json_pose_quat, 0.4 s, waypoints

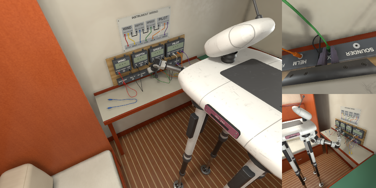R 874 25 873, 61 0 -80, -1 100 0, 12. Base. Camera -185 524 1705, 69 -24 -68, -42 -90 -11
{"arm": {"position": [0.874, 0.025, 0.873], "rotation": [0.320, -0.005, 0.948, 0.000], "gripper": 0.012}, "base": [0.000, 0.000, 0.000]}

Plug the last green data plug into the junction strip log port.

{"arm": {"position": [0.874, 0.026, 0.874], "rotation": [0.324, -0.011, 0.946, 0.002], "gripper": 0.025}}
